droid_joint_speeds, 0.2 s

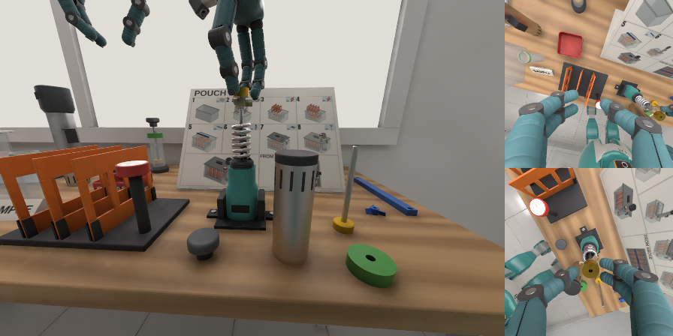R joints 131 52 -76 99 -69 95 -68, 461 -47 220, 0 0 -100, 83 -56 0, 30, tips 0 -24 145, 12 23 147, -12 24 147. L joints 143 59 -91 76 -61 101 -42, 545 155 307, 0 0 -100, 0 -100 0, 31, tips 0 25 145, 12 -23 146, -12 -23 146. Torso joints 393. Base. Camera 189 -16 166, 95 -17 -26, -17 -98 0

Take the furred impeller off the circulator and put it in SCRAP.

[0.20, 0.03, -0.28, -0.03, 0.15, -0.18, 2.04, 0.76, 0.000, 0.000, 0.000, 0.000, 0.000, 0.000, 0.000, 0.000, 0.000, 0.00, -0.01, 0.00, -0.01, 0.00, 0.01, 0.00, 0.75, 0.000, 0.000, 0.000, 0.000, 0.000, 0.000, 0.000, 0.000, 0.000, -0.001, 0.000, 0.000, 0.00]
